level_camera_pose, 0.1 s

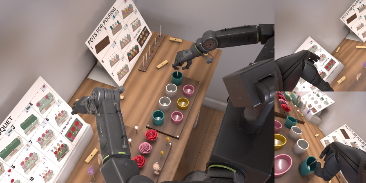R 160 1088 921, -14 99 -1, -98 -14 -10, 5, tips 14 26 91, 15 52 92, 5 36 62, -8 34 55, -18 33 50. L -191 861 539, 0 100 0, 83 0 -56, 81, tips 13 10 103, 18 -89 104, 3 -90 105, -11 -90 102, -24 -88 86. Base. Camera 1993, -3 81 59, 100 4 0
R540772480486599499402486490005t500500500i500500500m500500500r500500500l500500500 L452715385500600500583500444081t500500500i500500500m500500500r500500500l500500500 B500500500

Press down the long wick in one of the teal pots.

R540773480486599499402486490006t500499500l501500500
